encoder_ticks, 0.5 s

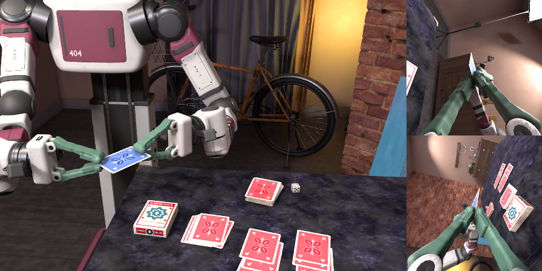R joints 47 -8 35 -88 73 -10, 513 140 150, -2 100 -1, -3 -1 -100, 0. L joints -6 30 103 -70 33 13, 464 213 151, 79 -61 -2, 3 1 100, 0. Torso joints 714. Camera 1128 398 481, -91 -9 -40, -9 100 0
2578,1957,2445,1049,2884,1935,0,1983,2385,3216,1247,2429,2194,0,714

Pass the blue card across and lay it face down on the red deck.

2579,1957,2443,1049,2884,1934,26,1983,2385,3216,1247,2429,2194,0,714
